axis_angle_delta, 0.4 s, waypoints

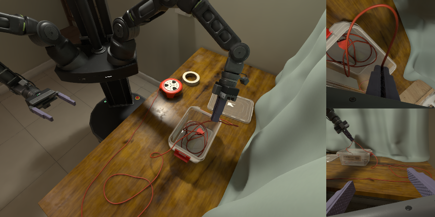R 409 -126 158, 57 81 -12, 81 -54 23, 110. L 573 533 190, 51 -30 -81, 84 -3 54, 4. Camera 895 267 742, -59 9 -80, 15 99 0

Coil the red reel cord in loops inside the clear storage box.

right position: 0.1 -0.1 0.0; rotation: -0.16 -0.08 0.98 0.4
left position: -5.4 -2.2 -7.0; rotation: 0.28 0.92 0.29 21.2; gripper: 0.0
